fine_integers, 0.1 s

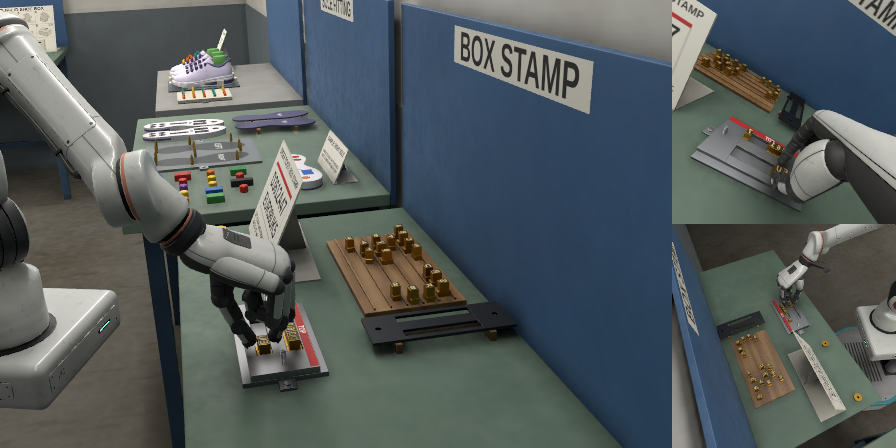R 543 -105 44, 3 11 -99, 95 31 6, 5, tips 23 47 177, 23 84 179, 9 63 94, -14 59 84, -31 58 76. Base. Camera 810 -1025 563, -15 92 -35, 99 15 -4
54344,-10508,4391,-18105,-25077,-1652,520,2255,4712,17690,2251,8399,17879,915,6326,9426,-1448,5929,8386,-3091,5774,7604,0,0,0

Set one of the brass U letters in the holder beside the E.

54953,-9884,6014,-18095,-25093,-1662,991,2266,4451,17681,2194,8672,17883,906,6259,9473,-1463,5896,8472,-2986,5775,7657,-6,-15,1
